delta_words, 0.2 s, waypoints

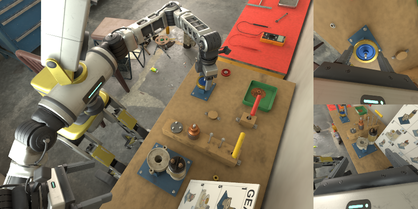R -212 515 126, 72 58 38, 60 -25 -76, 110. L 137 669 570, -1 100 1, 18 1 -98, 70. Base. Camera 731, -9 82 56, 99 11 0

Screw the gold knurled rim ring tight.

R right 0 L right 1 near 1 cw 25 close 10 B500500500
